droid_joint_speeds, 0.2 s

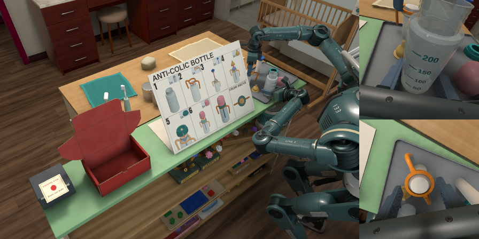R joints 118 26 -114 67 -63 90 -163, 561 -188 90, 0 0 -100, 33 -94 0, 63. L joints 63 -2 -81 111 2 -88 -110, 435 -166 27, 83 -41 -38, -44 -90 1, 52. Torso joints 245. Base. Camera 210 1079 928, 38 -62 -69, -85 -53 0

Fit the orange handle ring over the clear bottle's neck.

[0.00, 0.00, 0.00, 0.00, 0.00, 0.00, 0.00, 0.43, 0.00, 0.00, 0.00, 0.00, 0.00, 0.00, 0.00, 0.61, 0.000, 0.000, 0.000, 0.00]
